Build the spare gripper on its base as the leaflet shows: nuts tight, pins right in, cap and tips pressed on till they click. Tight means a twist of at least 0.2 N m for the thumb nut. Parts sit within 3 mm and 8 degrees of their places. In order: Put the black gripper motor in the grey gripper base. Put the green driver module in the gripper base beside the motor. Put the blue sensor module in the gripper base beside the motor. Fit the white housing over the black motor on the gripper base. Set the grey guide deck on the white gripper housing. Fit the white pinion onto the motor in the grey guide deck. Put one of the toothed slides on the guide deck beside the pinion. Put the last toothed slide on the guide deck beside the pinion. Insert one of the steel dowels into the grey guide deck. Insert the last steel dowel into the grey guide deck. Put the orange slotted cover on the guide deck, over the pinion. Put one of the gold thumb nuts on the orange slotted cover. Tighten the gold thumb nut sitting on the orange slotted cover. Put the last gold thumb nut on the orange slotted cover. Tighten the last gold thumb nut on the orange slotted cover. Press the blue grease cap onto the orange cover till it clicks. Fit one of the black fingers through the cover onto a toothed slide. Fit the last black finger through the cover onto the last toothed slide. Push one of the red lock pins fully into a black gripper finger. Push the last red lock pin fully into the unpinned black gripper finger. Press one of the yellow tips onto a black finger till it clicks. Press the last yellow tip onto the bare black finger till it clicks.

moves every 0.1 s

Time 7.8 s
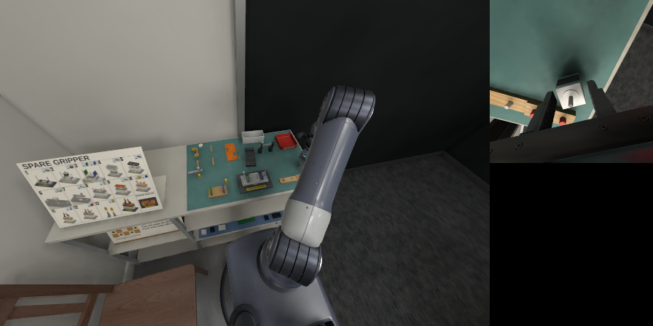C552 R581676385500600500565500576049e562557332 E487552

hold
hold
R501501499500500500460
R501501499500500500460
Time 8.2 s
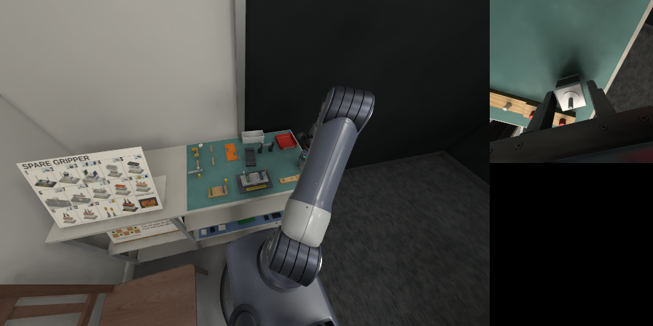C552 R581677385500600500565500576044e562558332 E487552

R501501500500500500460
R501501500500500500461
hold
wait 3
R501490500500499500500
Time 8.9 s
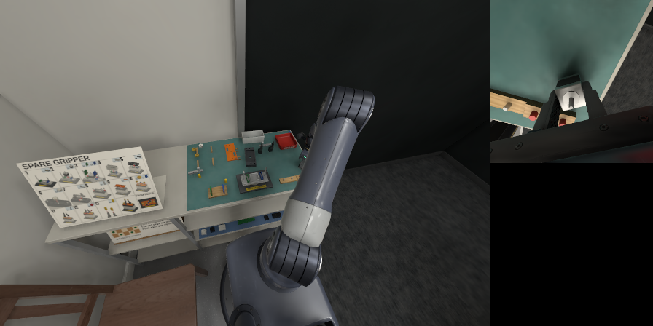C552 R581677385500600500565500576035e562558332 E487552

R499478499500498500500
R490468496500494500500
R478463492500490500500
R465466487500486500500
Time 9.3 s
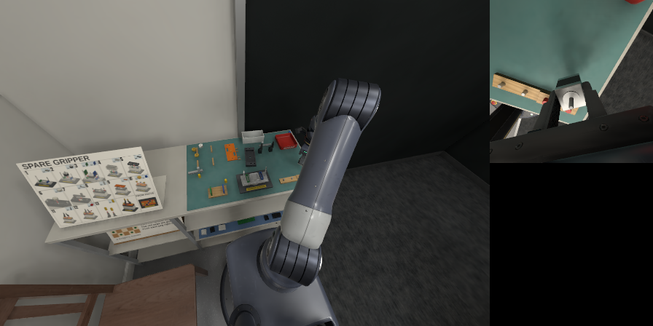C552 R576664383500600500558500581035e557549325 E487552

R455472483500483500500
R449478481500480501500
R446479480500477501500
R445480479500476501500
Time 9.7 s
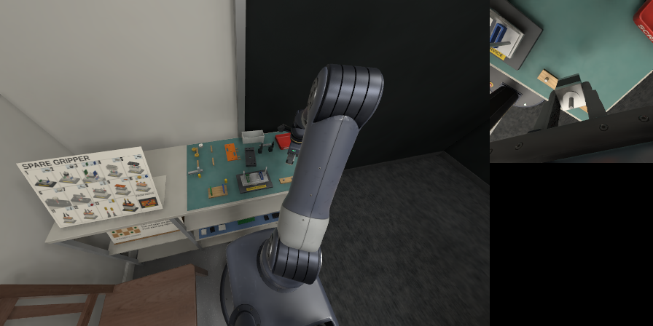C552 R554653375500600500532500595035e545539314 E487552

R445480479500476500500
R446482480499477500500
R448485481499479501500
R455492483500483501500
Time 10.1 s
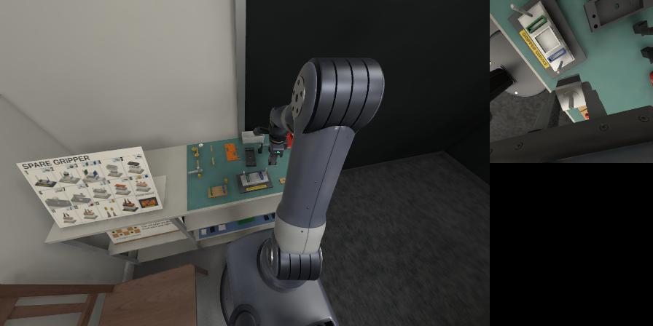C552 R531645366501600500499500600035e535533303 E487552

R461499485500486501500
R469510488499489501500
R476520492500491501500
R486529495500494501500
